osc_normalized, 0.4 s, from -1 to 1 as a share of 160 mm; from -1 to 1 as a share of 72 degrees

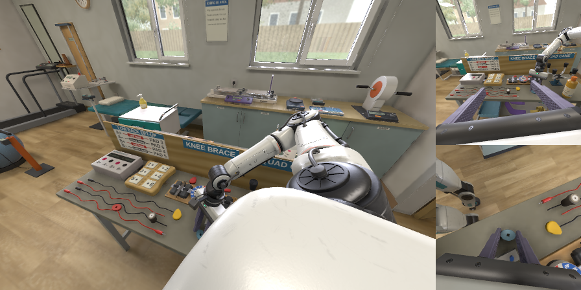R 312 -264 19, 12 32 -94, 93 -36 0, 42. L 403 69 321, 30 -89 -35, -94 -34 6, 128. Base. Head -58 34. Camera 117 -75 597, 44 -70 -56, -85 -53 0

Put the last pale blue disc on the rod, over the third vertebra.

[0.014, -0.194, 0.341, -0.001, -0.001, -0.109, 0.45, 0.000, 0.000, 0.000, 0.000, 0.000, 0.000, -1.00, 0.000, 0.000, 0.000, 0.000, 0.000]
